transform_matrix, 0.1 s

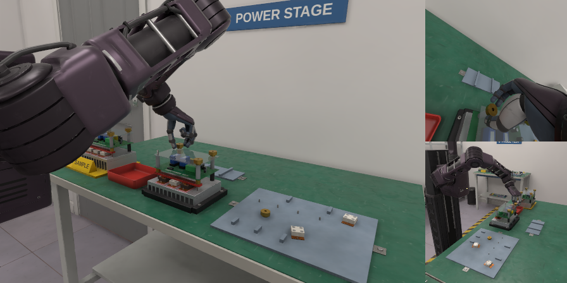R 520 36 124, 0 1 -100, 93 -38 0, 25, tips 13 21 104, 20 58 105, 5 58 105, -8 33 55, -18 33 49. Base. Camera -59 -476 324, 80 55 -24, 57 -82 2
matrix: 0.378 0.926 0.002 0.520 0.926 -0.378 0.005 0.036 0.006 0.000 -1.000 0.124; gripper: 0.025; thumb: 0.013 0.021 0.104; index: 0.020 0.058 0.105; middle: 0.005 0.058 0.105; ring: -0.008 0.033 0.055; little: -0.018 0.033 0.049
base: 0.000 0.000 0.000

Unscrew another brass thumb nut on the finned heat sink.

matrix: 0.771 0.636 0.002 0.520 0.636 -0.771 0.000 0.036 0.001 0.001 -1.000 0.125; gripper: 0.017; thumb: 0.013 0.024 0.104; index: 0.020 0.054 0.105; middle: 0.005 0.054 0.105; ring: -0.008 0.034 0.055; little: -0.018 0.033 0.050
